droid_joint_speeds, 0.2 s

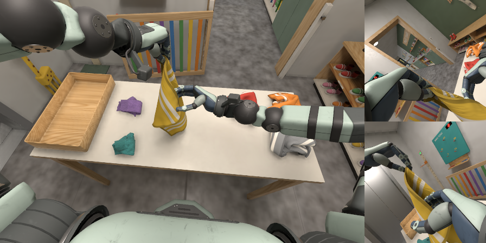R joints 100 43 54 118 -25 -3 -10, 428 49 306, -37 92 -8, 93 38 0, 44, tips 12 11 105, 18 68 105, 3 67 105, -10 68 102. L joints 145 45 69 124 48 5 -34, 482 84 413, 31 -16 -94, -80 48 -35, 0, tips 13 -32 106, 17 -45 106, 2 -40 107, -11 -38 102. Torso joints 749. Base. Head 5 58. Camera 123 6 687, 52 5 -85, 9 -100 0

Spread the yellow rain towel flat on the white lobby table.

[0.00, 0.00, 0.00, 0.00, 0.00, 0.00, 0.00, 0.46, 0.000, 0.000, 0.000, 0.000, 0.000, 0.000, 0.000, 0.000, 0.000, 0.000, 0.000, 0.000, 0.00, 0.00, 0.00, 0.00, 0.00, 0.00, 0.00, 1.00, 0.000, 0.000, 0.000, 0.000, 0.000, 0.000, 0.000, 0.000, 0.000, 0.000, 0.000, 0.000, 0.000, 0.000, 0.000, 0.00, 0.00, 0.00]
